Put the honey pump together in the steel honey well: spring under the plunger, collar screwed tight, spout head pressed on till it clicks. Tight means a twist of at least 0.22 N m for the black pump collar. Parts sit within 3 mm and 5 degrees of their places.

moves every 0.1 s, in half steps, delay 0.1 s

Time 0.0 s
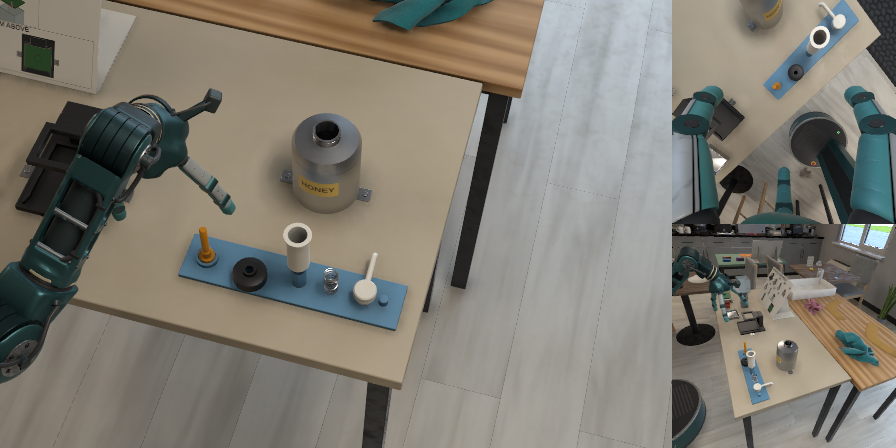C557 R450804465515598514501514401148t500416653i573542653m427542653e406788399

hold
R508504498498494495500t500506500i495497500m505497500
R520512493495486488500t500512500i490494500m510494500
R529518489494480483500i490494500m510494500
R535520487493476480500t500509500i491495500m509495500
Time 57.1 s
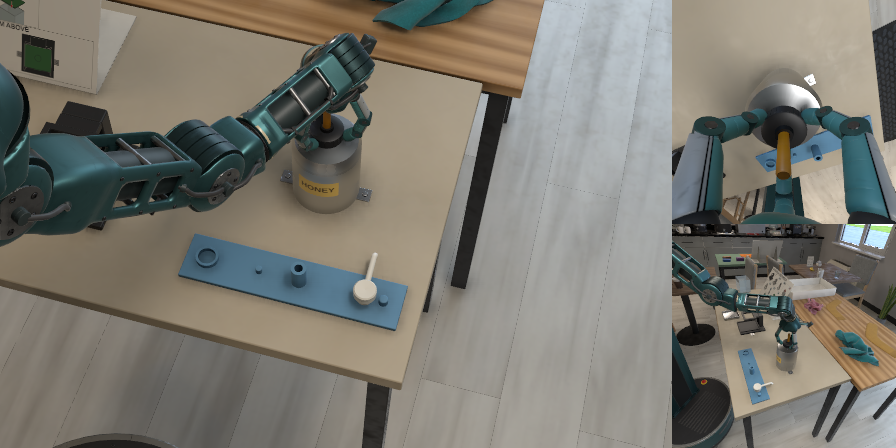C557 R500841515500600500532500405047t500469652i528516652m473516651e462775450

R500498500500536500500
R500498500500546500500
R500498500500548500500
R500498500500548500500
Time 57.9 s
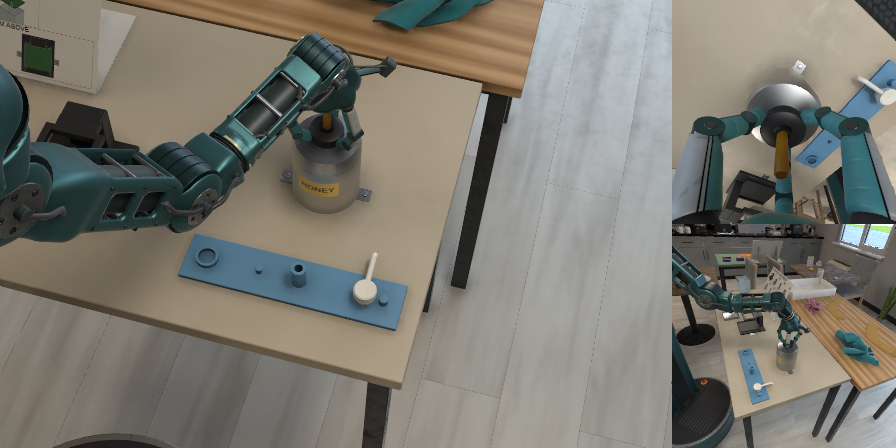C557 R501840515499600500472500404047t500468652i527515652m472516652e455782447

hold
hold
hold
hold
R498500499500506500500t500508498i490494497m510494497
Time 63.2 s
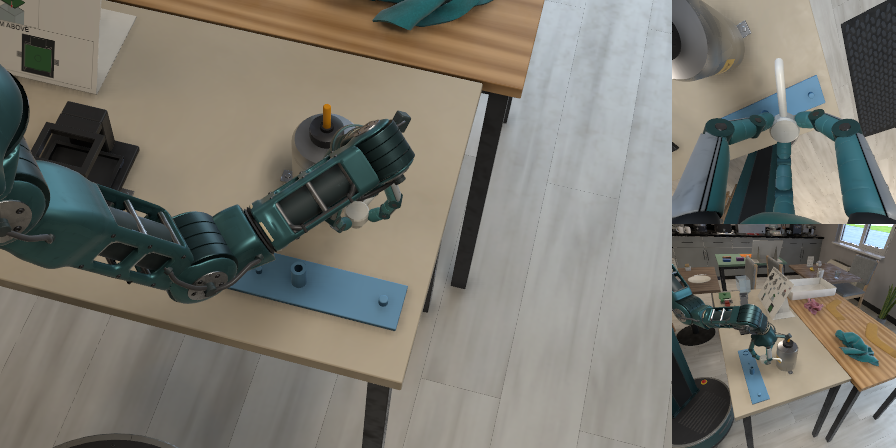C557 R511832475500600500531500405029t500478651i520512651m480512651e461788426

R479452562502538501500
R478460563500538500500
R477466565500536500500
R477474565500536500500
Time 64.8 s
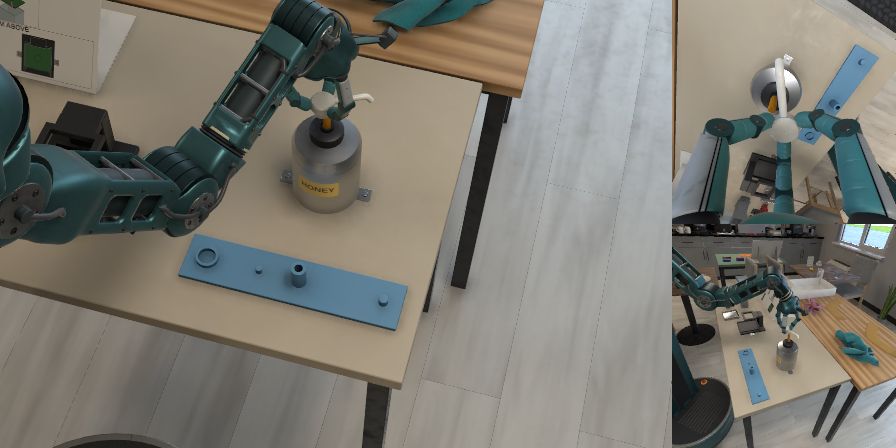C557 R499817511500600500464500407029t500478651i520512651m480512651e454783446

R510504524
R506508517
R502508508
R501506503
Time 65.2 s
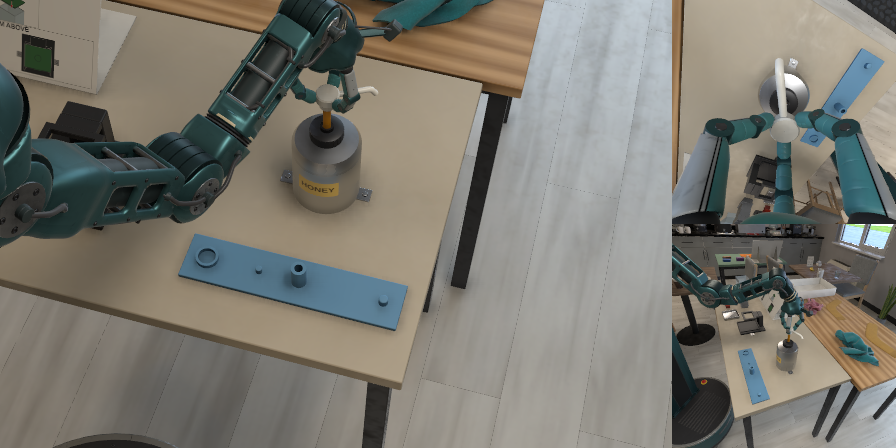C557 R501819515500600500464500407029t500478651i520512651m480512651e455780449

R500508500
R498512499
hold
hold
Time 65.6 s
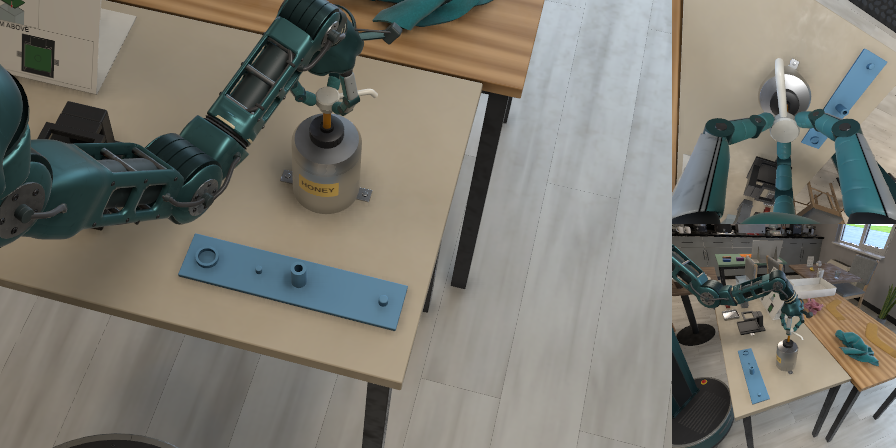C557 R501821516500600500464500407029t500478651i520512651m480512651e455780449

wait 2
R501510498
R501516498
R501520498
R500524500
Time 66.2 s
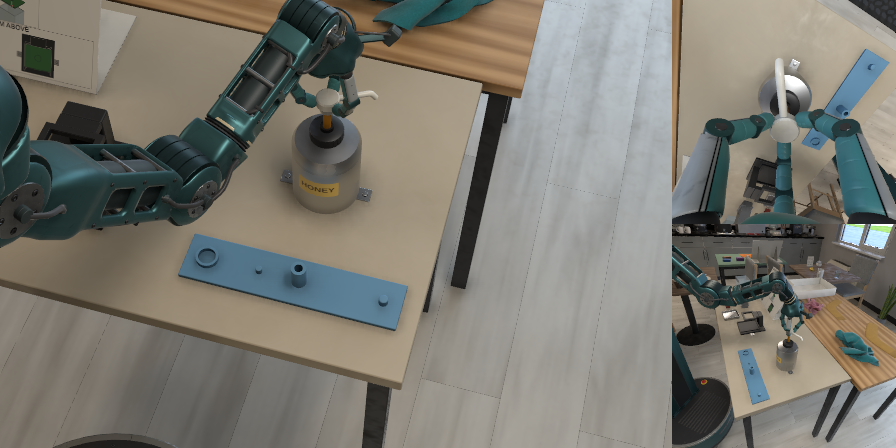C557 R501822516501600501464501407029t500478651i520512651m480512651e455780449

R498530499m525487486
R498532499
R501526498
R499524497
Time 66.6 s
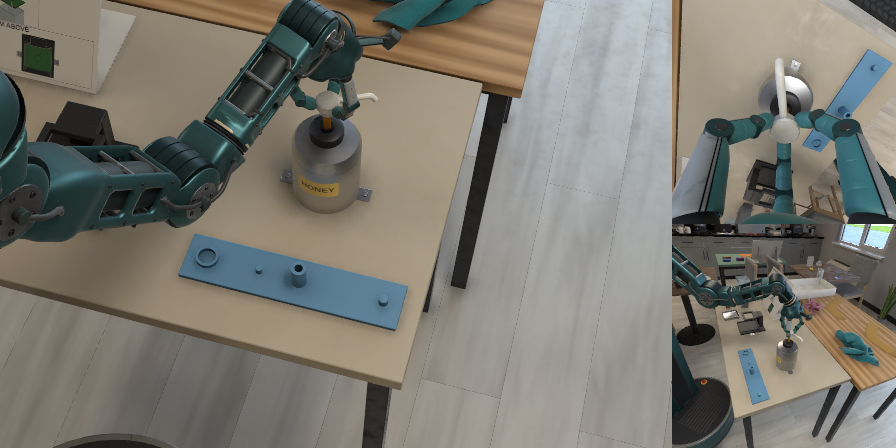C557 R501823516501600501464501407029t500478651i520512651m480512651e455781448

R501512498
R501500498
R500494500
R500490500
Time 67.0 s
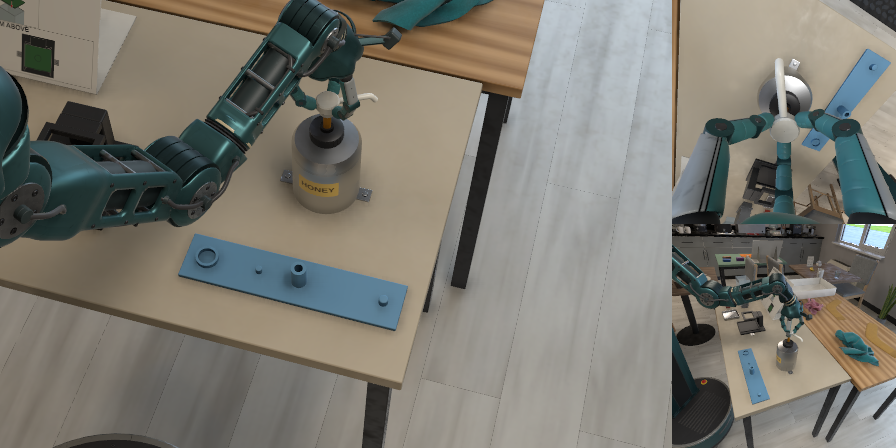C557 R501823516500600500464500407029t500478651i520512651m480512651e455781448

R498490499
hold
hold
hold
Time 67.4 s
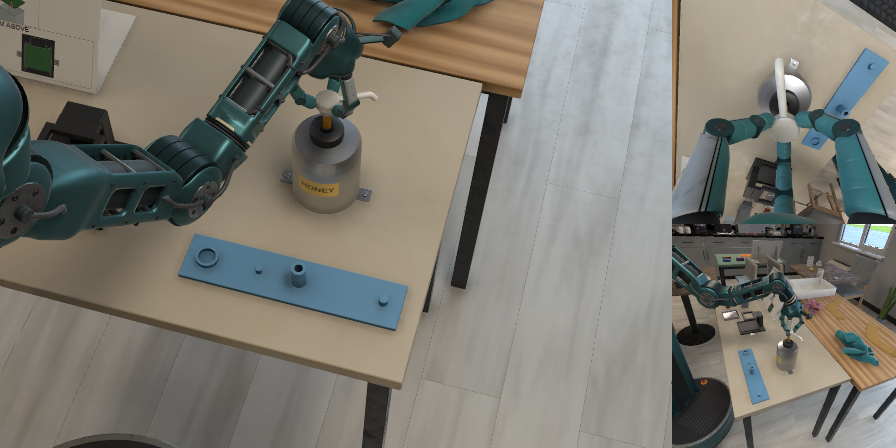C557 R501822515500600500464500407029t500478651i520512651m480512651e455781449

R500500500t500510496i486492494m513492494
R500504500t500499500i499500500m501500500
Ri501500500m499500500
Rt500499500i501501500m499501500
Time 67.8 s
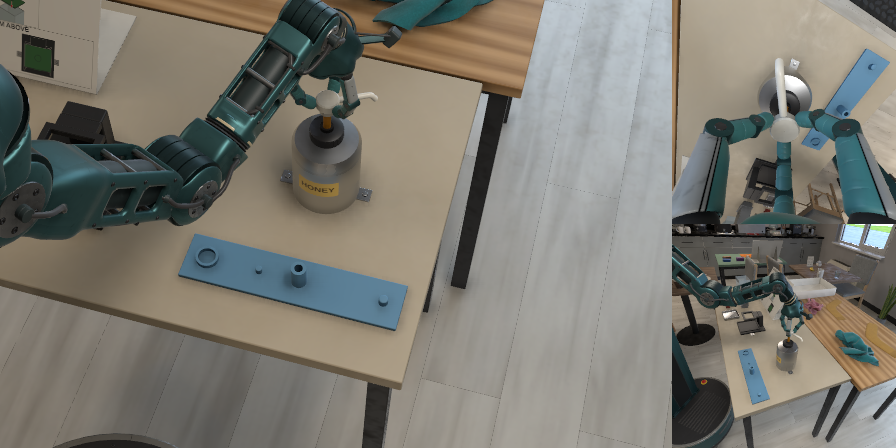C557 R501822516500600500464500407032t500477652i521512652m479512652e455780449

Rt500499500i501501500m499501500
Rt500498500i502501500m498501500
Rt500490500i508504500m492505500
R501500498t500485500i512507500m488507500
R508502493500494500500t500481500i516509500m484509500
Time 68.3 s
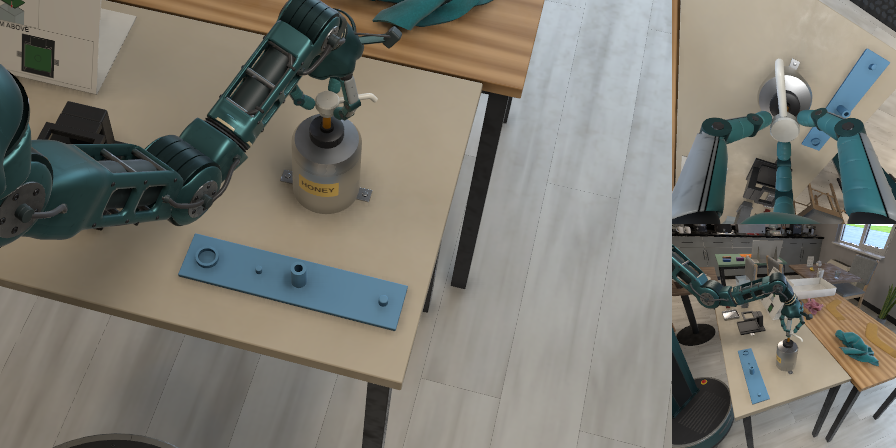C557 R501823516500600500464500407039t500473652i524514652m476514652e455780449

R517504486500486500500t500481500i517510500m483510500
R522502480500482500500t500481500i517510500m483510500
R525500472500482500500m487507500
R525500464500484500500t500492500
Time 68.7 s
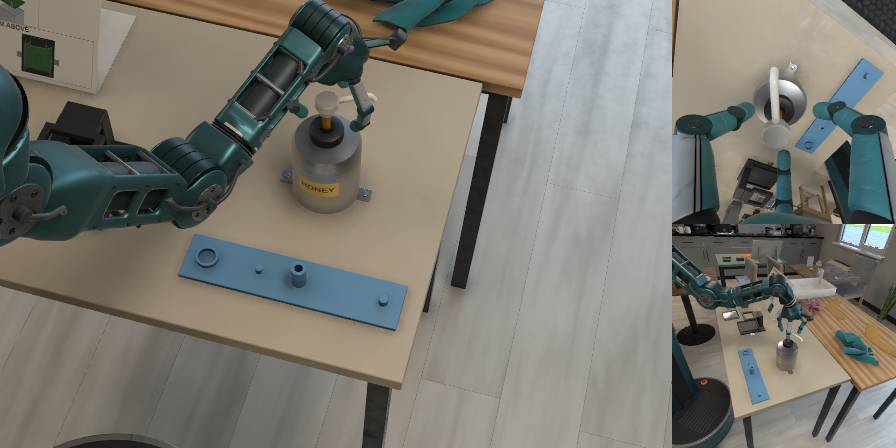C557 R504823513500600500473500404083t500450652i543525653m457525652e457780447

R524500456500484500500i503502500
R520500456500484500500
R517500457500482500500
R510500457499482502500
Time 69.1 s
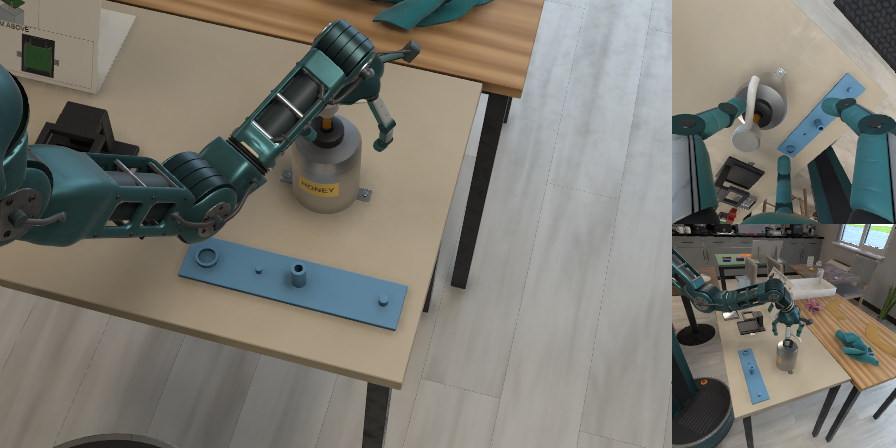C557 R509823504501600500485500401099t500442652i550529653m450529652e460782442

R503500458499484502500
R495500460500484500500
R487500465500482500500
R482500471499482502500
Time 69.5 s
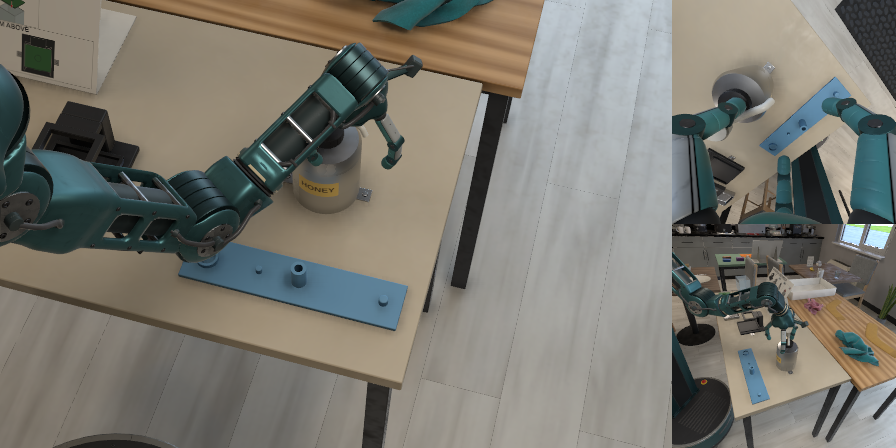C557 R510823495500600501498501400099t500442652i550529653m450529652e460784437

R479500479499484502500
R483500486498484499500
R486502492500484500500
R486500497
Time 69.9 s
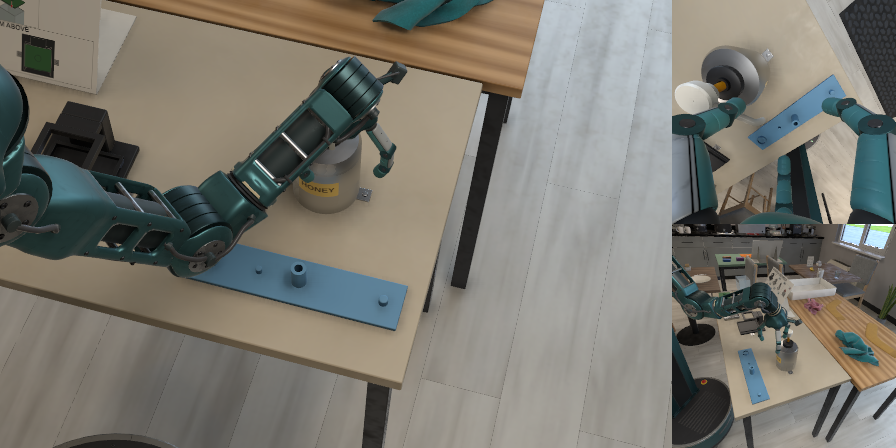C557 R506823490500600500511500401099t500442652i550529653m450529652e458787434

R488500498499498502500
hold
R497500501
hold
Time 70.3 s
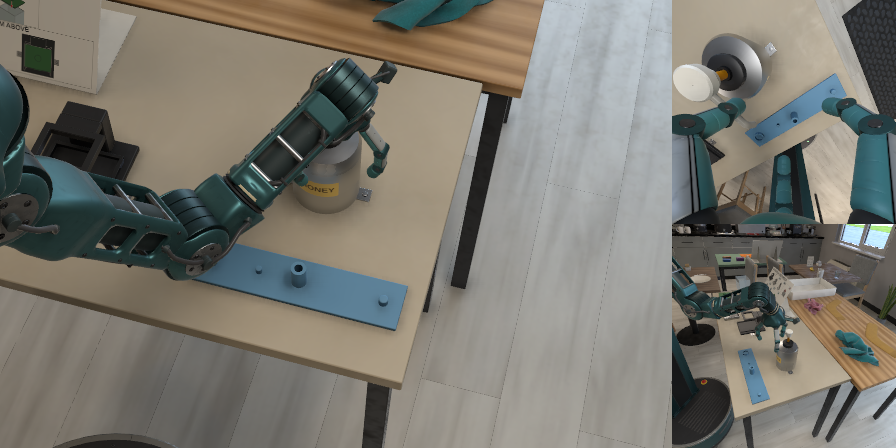C557 R503823490500600500515500401099t500442652i550529653m450529652e457788433

hold
R498500499
R496500500
hold
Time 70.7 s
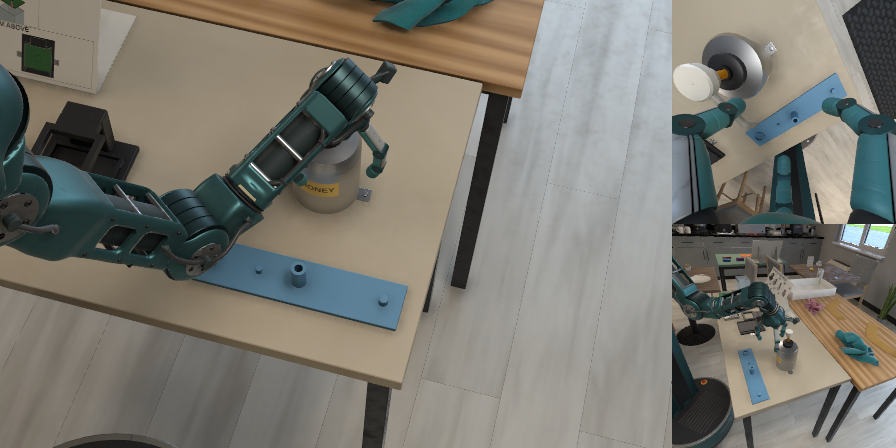C557 R503823490500600500515500401099t500442652i550529653m450529652e457788433

R497498501
R503484499
R505470498502498497500
R504458497509494489500
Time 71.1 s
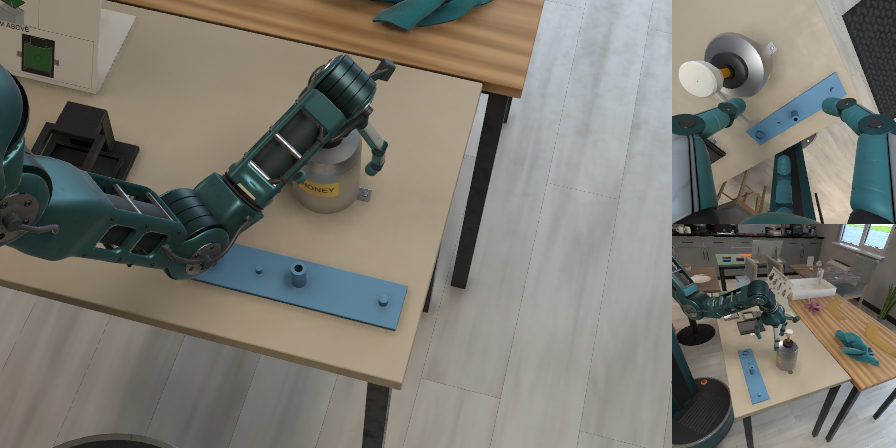C557 R503821490500600500515500401099t500442652i550529653m450529652e457787434

R501452494512492482500
R498458492516492479500
R495468493517490478500
R491476491518488476500
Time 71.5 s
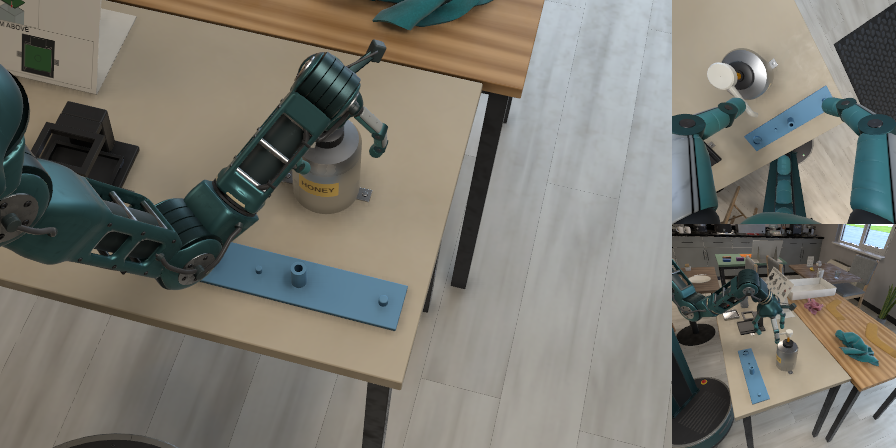C557 R503811489514598511522508403099t500442652i550529653m450529652e455789431

R491478491518488476500
R491482491518490476500
R489486491518490476500
R488490489519490474500
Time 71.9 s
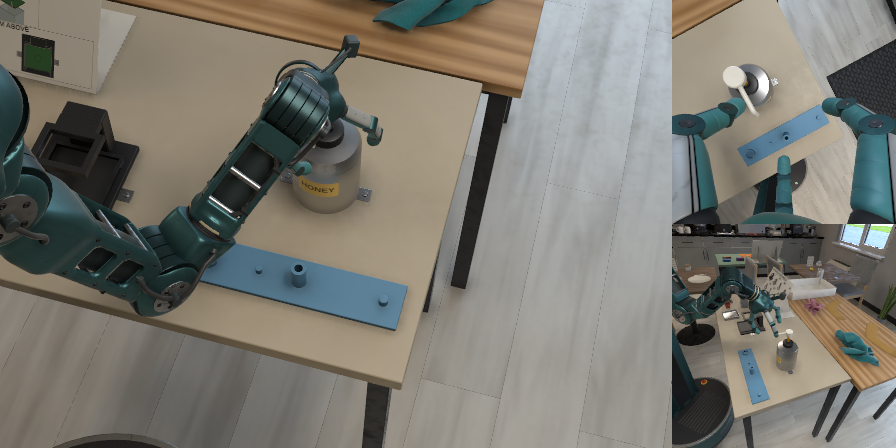C557 R502807487530592526532516407099t500442652i550529653m450529652e448795425

R488492489521488475500
R490494490518488476500
R491496492518490476500
R493498492516492479500
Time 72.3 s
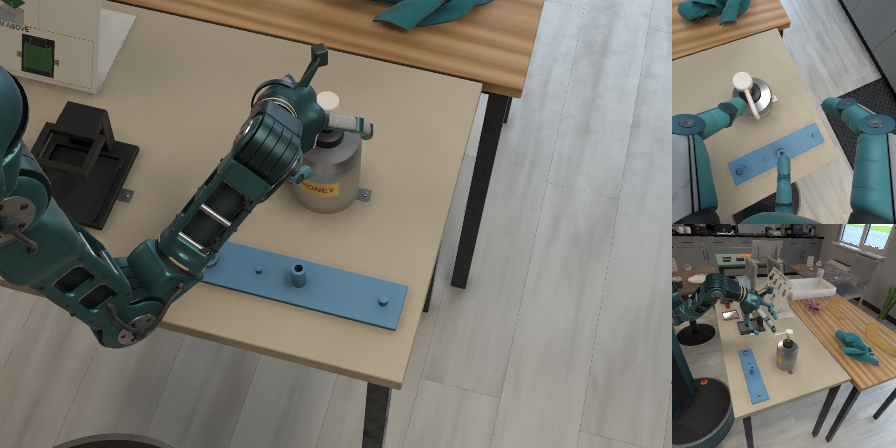C557 R500805486542581540543522412100t500442652i550529653m450529652e438799416

R495500493514492483500
hold
R498500499
R500500500500500500500
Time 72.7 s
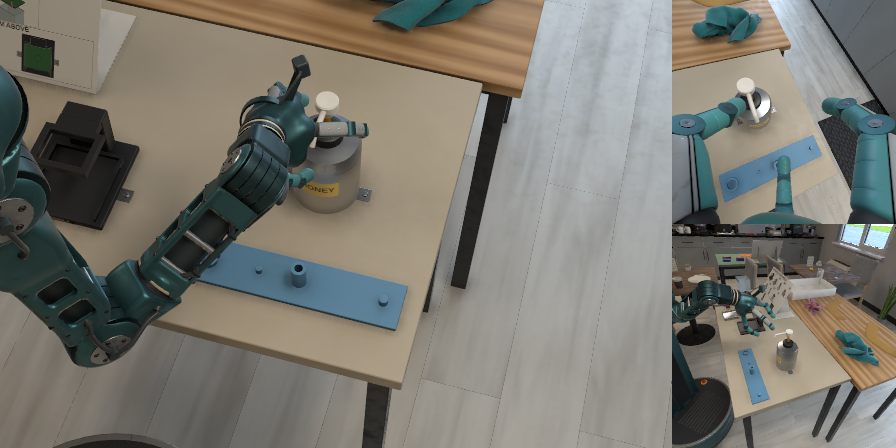C557 R499804485549571551550524417100t500442652i550529653m450529652e431801411

hold
R500502500
hold
hold
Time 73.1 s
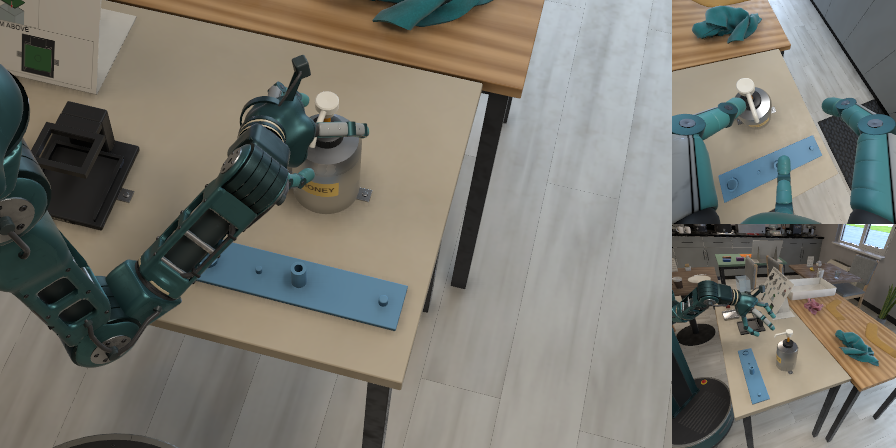C557 R499804485549571551550524417100t500442652i550529653m450529652e431801411

hold
hold
hold
hold
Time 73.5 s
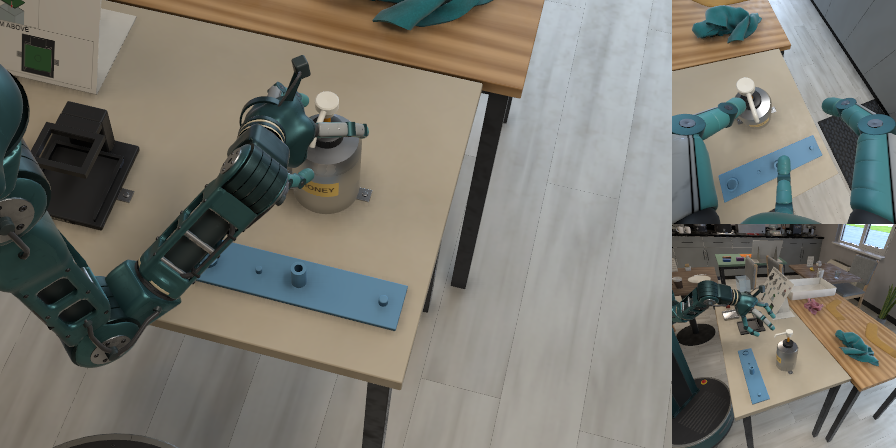C557 R499804485549571551550524417100t500442652i550529653m450529652e431801411

done
